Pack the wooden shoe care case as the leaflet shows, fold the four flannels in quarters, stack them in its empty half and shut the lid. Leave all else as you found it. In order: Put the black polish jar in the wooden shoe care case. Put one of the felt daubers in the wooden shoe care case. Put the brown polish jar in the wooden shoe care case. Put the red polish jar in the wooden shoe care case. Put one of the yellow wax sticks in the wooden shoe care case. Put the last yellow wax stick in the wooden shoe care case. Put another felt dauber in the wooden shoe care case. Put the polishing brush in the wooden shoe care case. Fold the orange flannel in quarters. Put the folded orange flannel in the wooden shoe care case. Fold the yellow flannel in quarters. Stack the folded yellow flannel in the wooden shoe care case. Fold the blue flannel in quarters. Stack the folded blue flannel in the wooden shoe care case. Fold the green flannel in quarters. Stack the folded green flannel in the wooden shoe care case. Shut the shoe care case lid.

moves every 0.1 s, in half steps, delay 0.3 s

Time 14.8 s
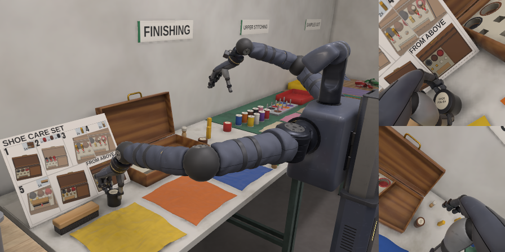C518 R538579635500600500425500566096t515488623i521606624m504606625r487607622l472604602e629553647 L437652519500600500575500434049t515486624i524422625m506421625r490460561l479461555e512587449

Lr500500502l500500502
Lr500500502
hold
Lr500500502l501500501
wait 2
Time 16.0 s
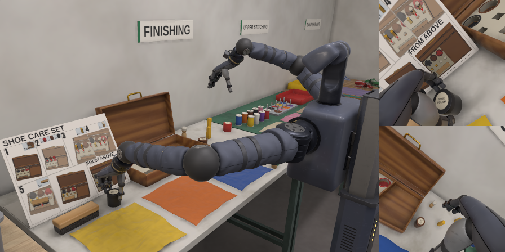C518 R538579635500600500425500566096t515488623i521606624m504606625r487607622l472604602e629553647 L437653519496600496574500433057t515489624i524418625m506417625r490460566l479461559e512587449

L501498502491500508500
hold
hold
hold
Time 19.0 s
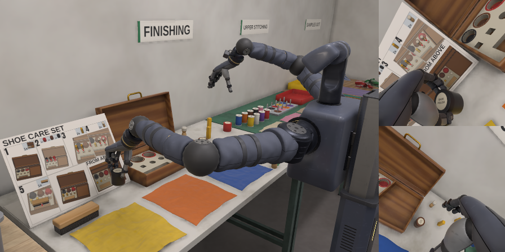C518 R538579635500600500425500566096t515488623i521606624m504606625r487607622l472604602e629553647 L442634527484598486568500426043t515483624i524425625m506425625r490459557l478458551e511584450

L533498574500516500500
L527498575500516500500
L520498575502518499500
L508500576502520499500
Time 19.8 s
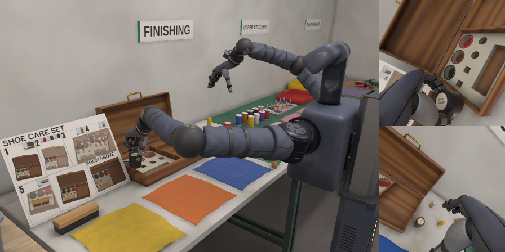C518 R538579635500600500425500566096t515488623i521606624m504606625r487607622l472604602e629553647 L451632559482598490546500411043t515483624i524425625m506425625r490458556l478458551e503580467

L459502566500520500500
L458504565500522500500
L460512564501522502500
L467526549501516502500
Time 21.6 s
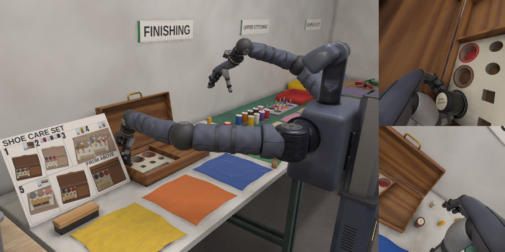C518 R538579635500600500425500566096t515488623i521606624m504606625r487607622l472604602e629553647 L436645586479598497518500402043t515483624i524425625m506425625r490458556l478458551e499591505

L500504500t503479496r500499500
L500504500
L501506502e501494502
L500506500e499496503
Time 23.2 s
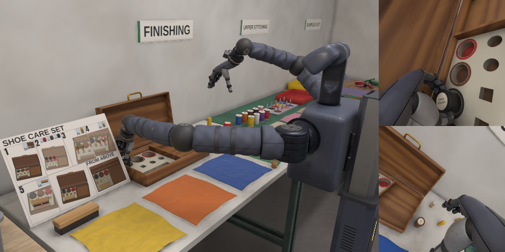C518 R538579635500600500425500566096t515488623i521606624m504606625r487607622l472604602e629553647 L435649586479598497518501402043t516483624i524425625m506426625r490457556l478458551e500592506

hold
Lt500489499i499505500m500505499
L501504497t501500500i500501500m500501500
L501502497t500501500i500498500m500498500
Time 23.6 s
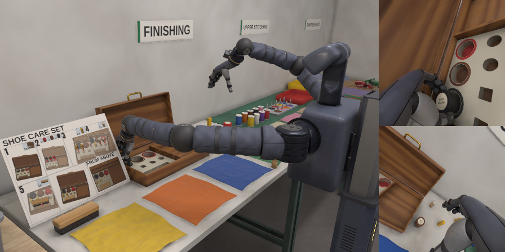C518 R538579635500600500425500566096t515488623i521606624m504606625r487607622l472604602e629553647 L435650586479598497518501402043t515483624i524426625m506426625r490457556l478458551e500593506

Lt500502500i500497500m500497500
L500502500t500502500i500496500m500496500
hold
hold
Lm500496501
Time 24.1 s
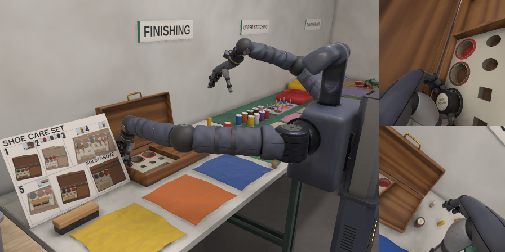C518 R538579635500600500425500566096t515488623i521606624m504606625r487607622l472604602e629553647 L435650586479598497518501402047t516486625i524424625m506425625r490457556l478458551e499593505

hold
Lm500495501
L498500501m500495500
L498492501m500495500
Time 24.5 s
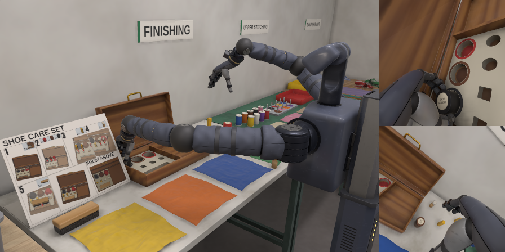C518 R538579635500600500425500566096t515488623i521606624m504606625r487607622l472604602e629553647 L435650586479598497518501402050t516487625i524421625m506424625r490457556l478458551e499593505

L499480503497500499500m500494500
L501474502
L502474499m500498500r500500501l500500501
L502484499t500499500m500502500r500501502l500502503
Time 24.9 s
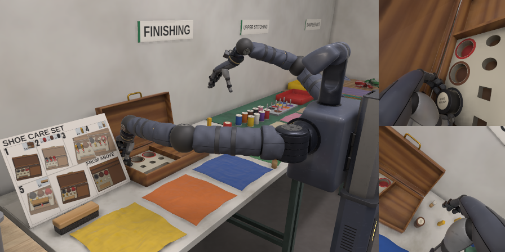C518 R538579635500600500425500566096t515488623i521606624m504606625r487607622l472604602e629553647 L435649586479598497518501402051t516487625i524421625m506422625r490457556l478458551e499592505

Lr500502506l501503504
L500500500t499499500m500502500r500501504l500501504
Ll500500502
L500496500t499500500i500499500r500500502l500500502
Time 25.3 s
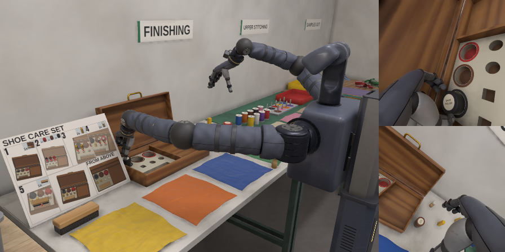C518 R538579635500600500425500566096t515488623i521606624m504606625r487607622l472604602e629553647 L435645586479598496518500402053t516487625i524421625m506418625r490458557l478458552e499590505

L504478500
L511458498m500499500r500500502
L533442496501500497500r500500502l501500502
L559440493502502496500r500500502e497454447
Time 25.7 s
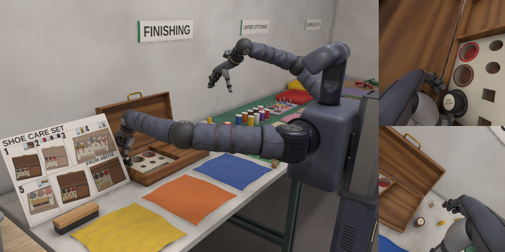C518 R538579635500600500425500566096t515488623i521606624m504606625r487607622l472604602e629553647 L435644586479598496518499402051t515486625i524421625m506420625r490459562l478460556e499590505

L583454492501504494500r500500502e499460439
L597472492500504493500l500501501e502474440
L603484491500504493500r500501501e502482447
L602484492502506492500e505480449
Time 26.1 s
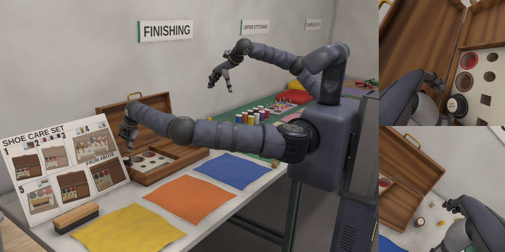C518 R538579635500600500425500566096t515488623i521606624m504606625r487607622l472604602e629553647 L442634586481598496517500402052t515486625i524420625m506419625r490459564l479460558e499583499

L603484494502506492500
L606484494500504493500
L606488499500504493500
L605490504500504493500
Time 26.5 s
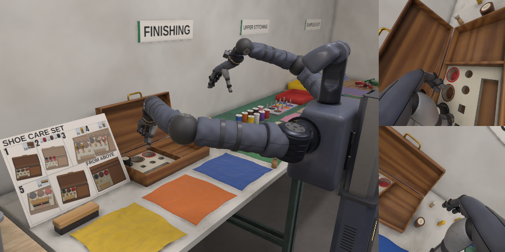C518 R538579635500600500425500566096t515488623i521606624m504606625r487607622l472604602e629553647 L463629584485599498514500401052t515487625i524420625m506419625r490460566l478461559e500578486

L604494510500504493500
L604498514500504496500e502484506
L603500517501504497500e501482521
L605502519501504497500e500484526
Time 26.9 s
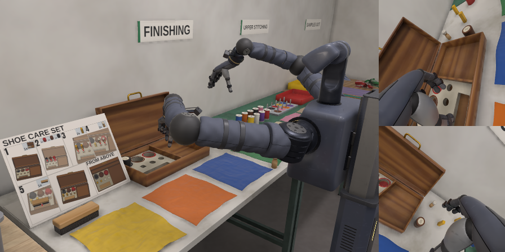C518 R538579635500600500425500566096t515488623i521606624m504606625r487607622l472604602e629553647 L486626583489599499511500401052t515487625i524420625m506419625r490460566l478461559e501576481

L603502520500504496500e499486532
L603502520500504496500e500484540
L602502518501504497500
L603502517501504497500
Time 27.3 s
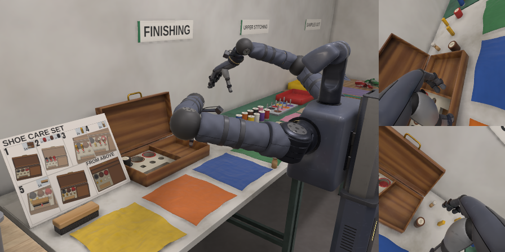C518 R538579635500600500425500566096t515488623i521606624m504606625r487607622l472604602e629553647 L508626587491600500509500400052t515487625i524420625m506419625r490460566l478461559e501572484

L605502519500504496500
L603502520
L603502520499504498500e512482575
L605502519501504497500e520478580
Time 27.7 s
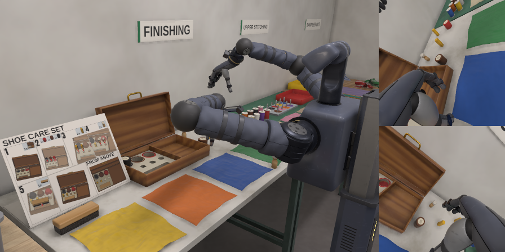C518 R538579635500600500425500566096t515488623i521606624m504606625r487607622l472604602e629553647 L530627591493600500506500400052t515487625i524420625m506419625r490460566l478461559e501569493

L603502517501504497500
L602502518501504497500
L603502517500504496500
L605502519
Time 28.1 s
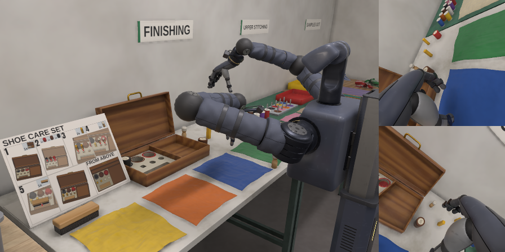C518 R538579635500600500425500566096t515488623i521606624m504606625r487607622l472604602e629553647 L552627595495600499503500400052t515487625i524420625m506419625r490460566l478461559e504566509

L603502520501502497500e547488589
L603502520501504497500e555488586
L602506518501504497500e557496582
L596516517500504496500e558506577
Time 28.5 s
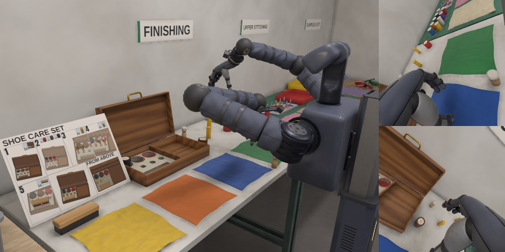C518 R538579635500600500425500566096t515488623i521606624m504606625r487607622l472604602e629553647 L574628599497600499501499400052t515487625i524420625m506419625r490460566l478461559e511564528

L574534512
L546550509e528546548
L521552503e505568530
L504540500e493568514
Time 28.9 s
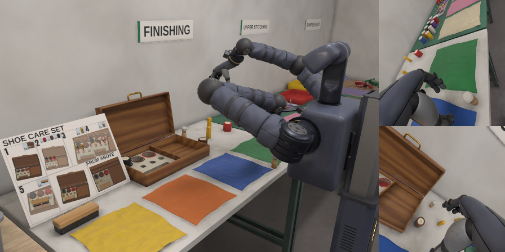C518 R538579635500600500425500566096t515488623i521606624m504606625r487607622l472604602e629553647 L596630603500600499498499400052t515487625i524420625m506419625r490460566l478461559e523563546

L499522498e490542504
hold
hold
hold
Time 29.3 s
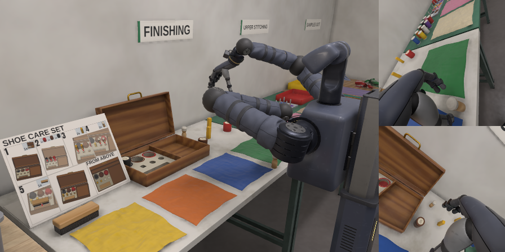C518 R538579635500600500425500566096t515488623i521606624m504606625r487607622l472604602e629553647 L602639604500600499498499400052t515487625i524420625m506419625r490460566l478461559e526574553

L500516500t500496500i500503500m500504500e497526502
L500530500501502502500i499502500m500502500e492556503
L500538500t501490499i499505500m500504500r500499498l501499498e495568503
L501534502t500498500i500502500m500501500r500499500l501500500e497562502
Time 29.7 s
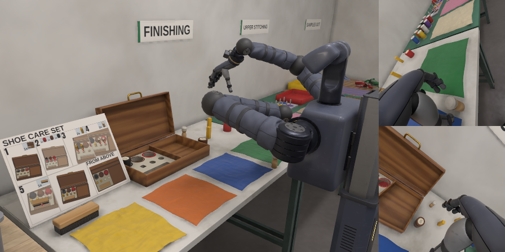C518 R538579635500600500425500566096t515488623i521606624m504606625r487607622l472604602e629553647 L602640604500600500498500400052t515487625i524420625m506419625r490460566l478461559e526576553

L503522501t501492498i500505499m500505499r500500499l500500499e497540499
Lt500504500i500499500m500501500r500500501l500500501
L500500500
Lr500500501
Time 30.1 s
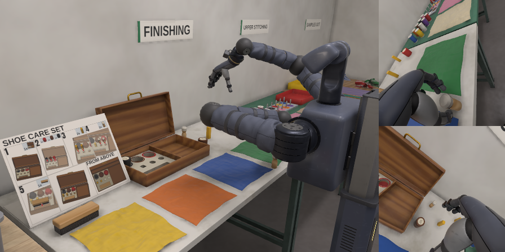C518 R538579635500600500425500566096t515488623i521606624m504606625r487607622l472604602e629553647 L602647604500600500497500400041t515479624i523424625m506423625r490459565l479461558e525589554

Lt500497500i500504500m500504500
Lt500495500
Li500505500m500505500
Lt500496500i500505500m500504500
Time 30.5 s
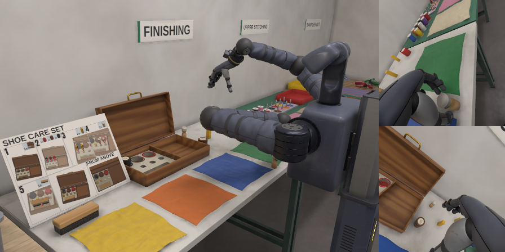C518 R538579635500600500425500566096t515488623i521606624m504606625r487607622l472604602e629553647 L603648604500600500497500400044t515482624i523424625m506424625r490460566l479461559e525591554

Lt500497500i500505500m500504500
Lt500497500i500505500m500504500
Lt500497500i500505500m500504500
Lt500497500i500505500m500504500
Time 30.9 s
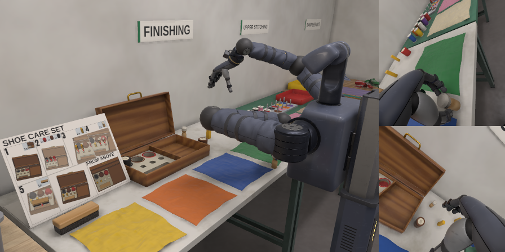C518 R538579635500600500425500566096t515488623i521606624m504606625r487607622l472604602e629553647 L603648604500600500497500400033t515477624i523429625m506430625r490460566l479461559e525591554

Lt499496500i500505500m500504500
Lt500501500i501500500m500504500
Lt500501500i500499500m500505500
Lt500495499i500503499m500501499
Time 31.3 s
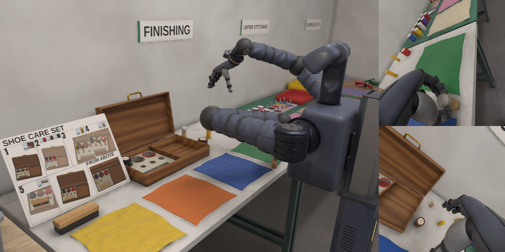C518 R538579635500600500425500566096t515488623i521606624m504606625r487607622l472604602e629553647 L603648604500600500497500400024t515474624i524435626m506435625r490460566l479461559e525591554

Lt501489498i499506499m500501499r500500498l500500498
Lt500490498r500500497l501500497
Lt501491498m500503499
Lt501491498i499506498r500500497l501499497
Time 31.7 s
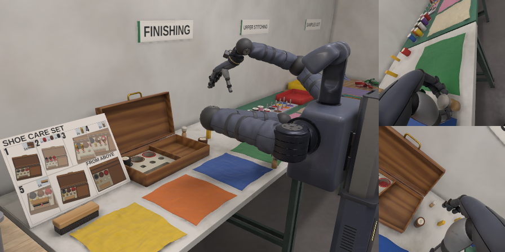C518 R538579635500600500425500566096t515488623i521606624m504606625r487607622l472604602e629553647 L603648604500600500497500400023t515475624i524436626m506438625r490460566l479461559e525591554

Lm500504498r500500497
Ll500500498
Lr500500497l500500498
L500496500t501490498l500500498
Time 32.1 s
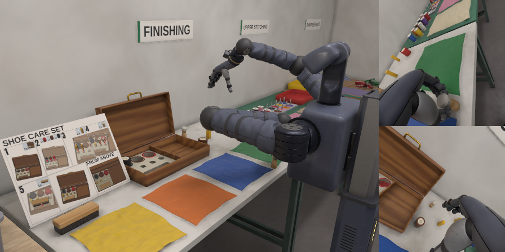C518 R538579635500600500425500566096t515488623i521606624m504606625r487607622l472604602e629553647 L603648604500600500497500400021t515473624i524437626m506437625r490460562l479460556e525591554

L499478498r500499497l500499498
L496454498502500499500t501489498l500499498
L487430494
L474418486500498500500i499506498m500504499r499499499l500499499
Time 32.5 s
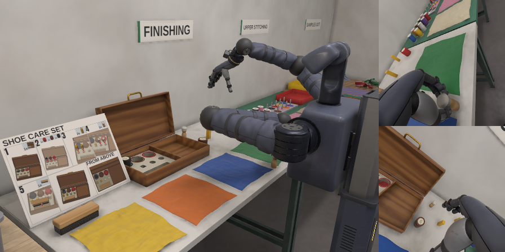C518 R538579635500600500425500566096t515488623i521606624m504606625r487607622l472604602e629553647 L602648604500600500497500400021t515473624i524437625m506437625r490460559l479460553e525591554

L448430471500492500500t502489497e457454451
L426454462499488498500t502488497i499507498r499499499e447466432
L412474455499486498500m500505498r500499499
L408488452500486500500
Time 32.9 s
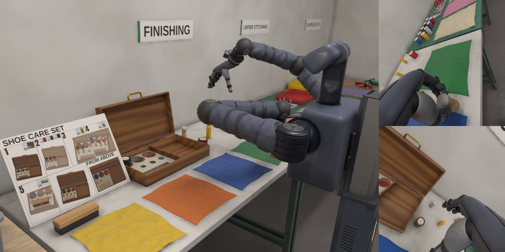C518 R538579635500600500425500566096t515488623i521606624m504606625r487607622l472604602e629553647 L599633602500600501498501400021t515473624i524437625m506437625r490458557l478459551e522583551

L408492452498486501500
L410494453498486501500
L410494453498488501500
L409494451500488500500
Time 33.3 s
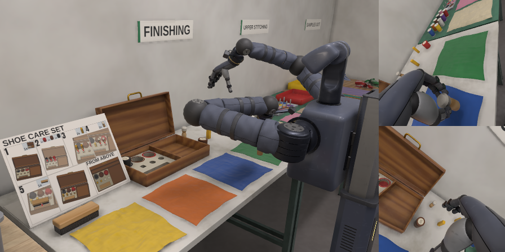C518 R538579635500600500425500566096t515488623i521606624m504606625r487607622l472604602e629553647 L580628592501600501508501400021t515472624i524437625m506437625r490458556l478458551e510579534

L408492452500486500500e476502380
L408492452500486500500e487498380
L411494450498486501500
L412494447498486501500
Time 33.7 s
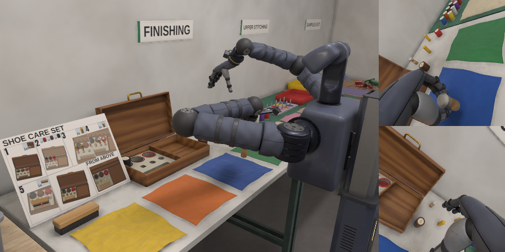C518 R538579635500600500425500566096t515488623i521606624m504606625r487607622l472604602e629553647 L560626582501600501518501402021t515472624i524437625m506437625r490458556l478458551e501581510

L414496443500486500500
L416498440500484500500
L420498437498484501500
L421500436498484501500
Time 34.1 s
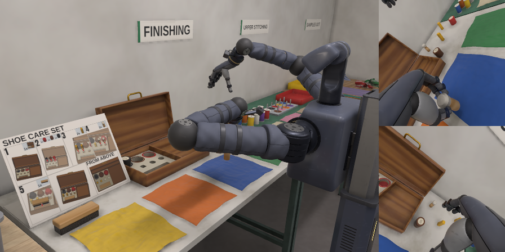C518 R538579635500600500425500566096t515488623i521606624m504606625r487607622l472604602e629553647 L541625571501600500528500404020t515472624i524437625m506437625r490458556l478458551e499582485

L420500435500484500500
L421500432500484500500
L421500432498484501500
L423500435498484501500
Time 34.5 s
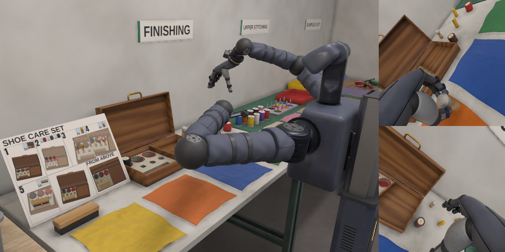C518 R538579635500600500425500566096t515488623i521606624m504606625r487607622l472604602e629553647 L524625557501600500539500408020t515472624i524437625m506437625r490458556l478458551e505585461

L431500440500486500500
L441500448500488500500
L454500461500490500500
L468500473498494501500
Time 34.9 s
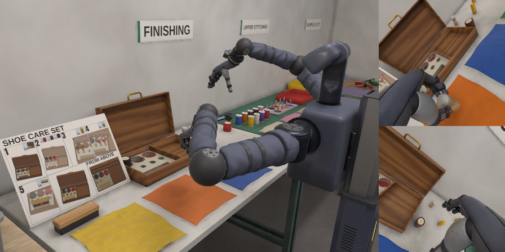C518 R538579635500600500425500566096t515488623i521606624m504606625r487607622l472604602e629553647 L507625543501600500550500413020t515472624i524437625m506437625r490458556l478458551e515588443

L484500486
hold
hold
hold
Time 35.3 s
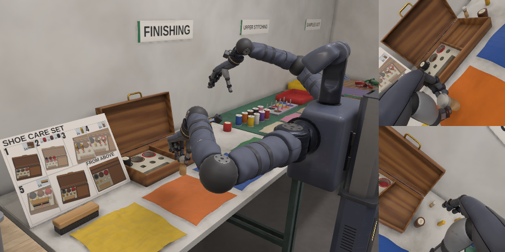C518 R538579635500600500425500566096t515488623i521606624m504606625r487607622l472604602e629553647 L498625535501600500555500416020t515472624i524437625m506437625r490458556l478458551e522588436

Rr500499500
Ri501500500m501500500r500480501l501492504
Ri502500500m502500500r501448487l503463506
Ri502500500r502438457l507439486
Rr502459447l506447460
Rr502486461l504474456
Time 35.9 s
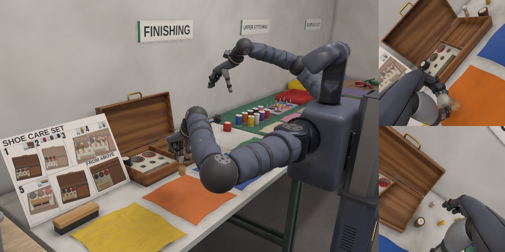C518 R538579635500600500425500566096t515488623i521606624m504606625r487601622l472603603e629553647 L498625535500600500555500416020t515472624i524437625m506437625r490458556l478458551e522588436

Rr501499487
Rr500500498l501500492
Rr500500498l501500498 B500500501
Rl500501497 B500500510
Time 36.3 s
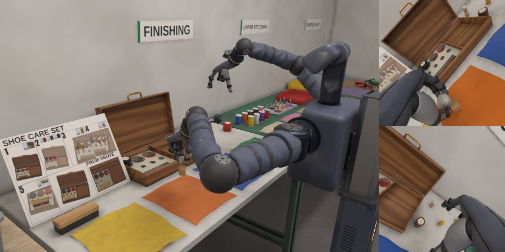C518 R538579635500600500425500566096t515488623i523606624m506606625r490540571l479538571e629553647 L498625535500600500555500416020t515472624i524437625m506437625r490458556l478458551e522588436

Rl500501497 B500500527
Rr500500498 L498500497502498499500 B500500545
R497498495r500500499l500500499 B500500558
R496498493 L499500494 B500500564
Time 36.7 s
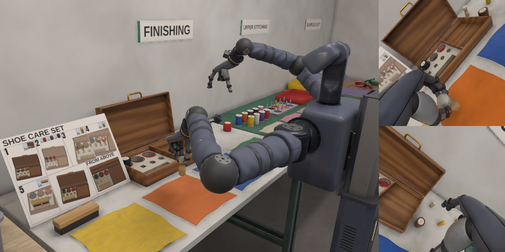C518 R537579634500600500425500566096t515488623i523606624m506606625r490540568l479539562e628553647 L498625534500600500555500417020t515472624i524437625m506437625r490458556l478458551e523588435

B500500562
B500500552
B500500537
R502500506 L501500504 B500500519
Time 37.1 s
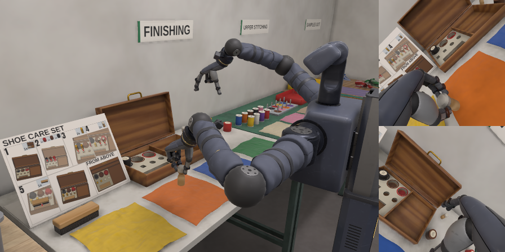C518 R521579618500600500415500553096t515488623i523606624m506606625r490540566l479539560e609553645 L498625513501600500568500427020t515472624i524437625m506437625r490458556l478458551e538588419

B506500511
R502502506 L500500506 B520500519
R497504503 L497500503 B535501534
B543502543
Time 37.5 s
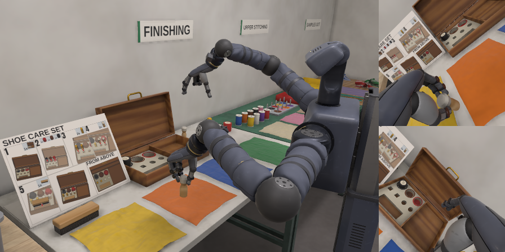C518 R510579604500600500410500543096t515488623i523606624m506606625r490540566l479539560e595553641 L500625497501600501576500435020t515472624i524437625m506437625r490458556l478458551e552588408

B541502541
B530501529
hold
R517490504 L512492502
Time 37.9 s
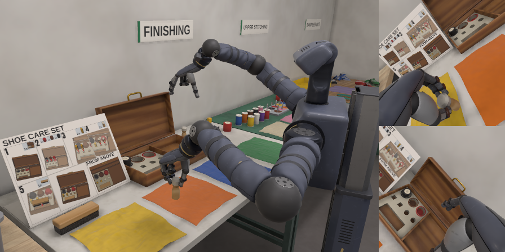C518 R493579599500600500406500535096t515488623i523606624m506606625r490540566l479539560e574553643 L492625491500600500582500442020t515472624i524437625m506437625r490458556l478458551e550588407

hold
L502498502
hold
hold
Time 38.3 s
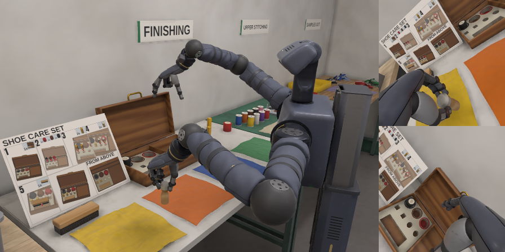C518 R482579594501600500405500530096t515488623i523606624m506606625r490540566l479539560e560553642 L486625487501600501584500446020t515472624i524437625m506437625r490458556l478458551e549588406

R502500500
hold
hold
hold
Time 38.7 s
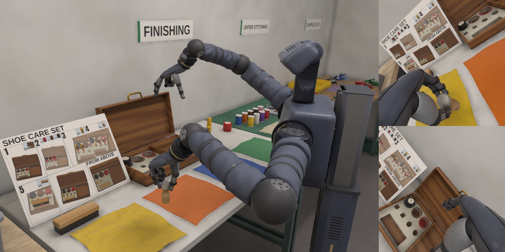C518 R482579594500600500405500530096t515488623i523606624m506606625r490540566l479539560e561553643 L486626487501600501584500446020t515472624i524437625m506437625r490458556l478458551e549588406

R500502502t500501500i500498501m500499500
R510510515t500509501i500488501m500491500
R521522531t500512501i500486501m500488500
R534536552t500514501i501488500m500488500
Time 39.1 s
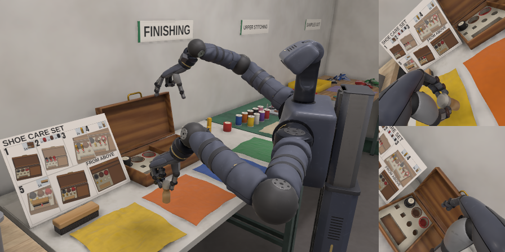C518 R482579594500600500405500530096t515488623i523606624m506606625r490540566l479539560e561553643 L486625487501600501584500446020t515472624i524437625m506437625r490458556l478458551e549588406

R542546564t500510500i501497499m500489500
R545552572t500506500i500496500m500495500
R545554572500498500500t500502500m500496500
R547552570t500502500i500496500l500500499
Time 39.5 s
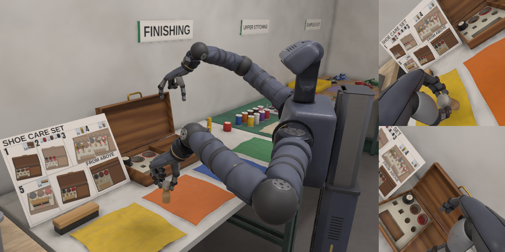C518 R486584600500600500405500530078t515500624i523591626m506595625r490540566l479539560e566556649 L486625487501600501584500446020t515472624i524437625m506437625r490458556l478458551e549588406

R547552570t500507500i500495500m500496500r500501498l500500498
R547552570t500501500i500501500m501499500r500501500l501500500
R545552570t500498500i500502500
R545552570m500501500r500500501l500500501
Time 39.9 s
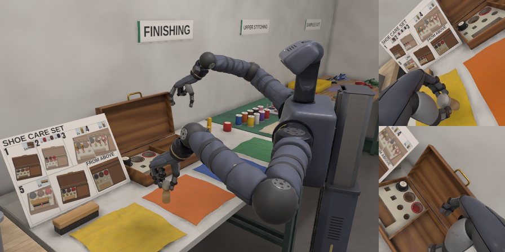C518 R496595616500600500404500529067t515506624i524587625m506588625r490540566l478539560e579565661 L486625487501600501584500446020t515472624i524437625m506437625r490458556l478458551e549588406

R545552570t500498500
R545552570
R545554570500498500500
R544558566
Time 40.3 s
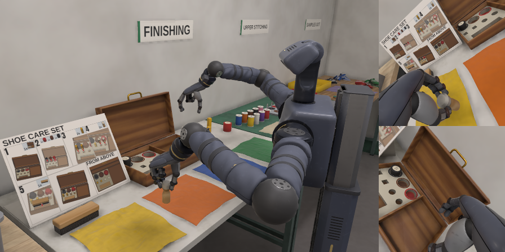C518 R506606630500600500404500529066t515506624i524588625m507587625r490541566l479539560e595574669 L486625487501600501584500446020t515472624i524437625m506437625r490458556l478458551e549588406

R540566561
R532574552
R525580543
R516580528
